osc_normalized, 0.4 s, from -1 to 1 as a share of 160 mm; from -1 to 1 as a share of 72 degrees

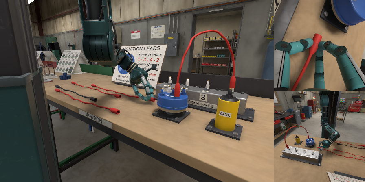R 329 140 35, 13 -65 -75, -93 -34 14, 7, tips 0 -24 151, 4 2 153, -6 3 153. Base. Camera 3 -427 234, 42 87 -25, 90 -43 0

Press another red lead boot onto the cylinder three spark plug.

[0.088, 0.031, 0.159, 0.205, -0.126, 0.095, 0.66, 0.000, 0.014, -0.010, -0.018, -0.011, -0.023, 0.020, -0.014, -0.028, 0.000, 0.000, 0.000]
